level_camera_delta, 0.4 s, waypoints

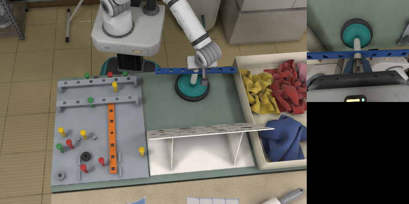R 190 1051 777, -4 91 41, -100 0 -10, 25. Camera 1208, 1 87 50, 100 -1 0

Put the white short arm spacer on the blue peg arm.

R500500500500500500512
